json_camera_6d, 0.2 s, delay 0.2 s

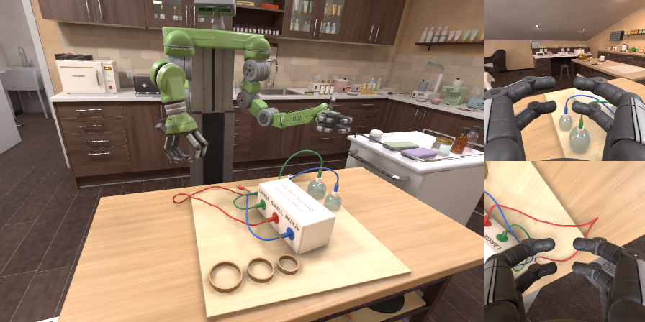R -162 3 746, 18 94 28, -91 4 42, 21, tips 19 -18 130, 18 18 130, -18 18 131, -18 -18 131. L 339 -122 864, -9 37 -93, -100 -7 7, 20, tips 19 18 131, 18 -18 130, -18 -18 131, -18 18 131. Base. Camera 479, 5 -91 -41
{"right": {"position": [-0.162, 0.003, 0.746], "rotation": [-0.381, 0.328, -0.865, -0.908, 0.045, 0.417], "gripper": 0.021, "thumb": [0.019, -0.018, 0.130], "index": [0.018, 0.018, 0.130], "middle": [-0.018, 0.018, 0.131], "ring": [-0.018, -0.018, 0.131]}, "left": {"position": [0.339, -0.122, 0.864], "rotation": [0.034, -0.927, -0.373, -0.995, -0.066, 0.074], "gripper": 0.020, "thumb": [0.019, 0.018, 0.131], "index": [0.018, -0.018, 0.130], "middle": [-0.018, -0.018, 0.131], "ring": [-0.018, 0.018, 0.131]}, "base": [0.000, 0.000, 0.000]}

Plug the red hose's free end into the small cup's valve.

{"right": {"position": [-0.085, 0.020, 0.788], "rotation": [0.055, 0.359, -0.932, -0.990, 0.138, -0.006], "gripper": 0.021, "thumb": [0.018, -0.019, 0.131], "index": [0.018, 0.019, 0.130], "middle": [-0.018, 0.018, 0.131], "ring": [-0.018, -0.018, 0.131]}, "left": {"position": [0.380, -0.192, 0.846], "rotation": [0.037, -0.922, -0.386, -0.975, -0.119, 0.190], "gripper": 0.021, "thumb": [0.019, 0.018, 0.131], "index": [0.018, -0.018, 0.131], "middle": [-0.018, -0.018, 0.131], "ring": [-0.018, 0.019, 0.131]}, "base": [0.000, 0.000, 0.000]}
